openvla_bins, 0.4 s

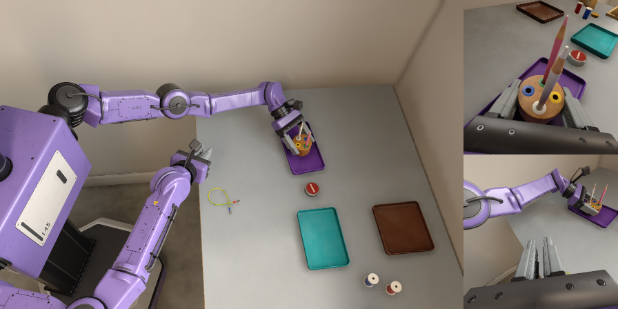R -78 -7 1121, 33 -40 86, 92 34 -19, 14. L 241 -31 1349, 55 82 13, -76 56 -33, 64. Camera 1178, 1 -50 -86

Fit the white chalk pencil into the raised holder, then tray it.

128 128 128 128 128 128 37 127 129 129 128 128 128 204
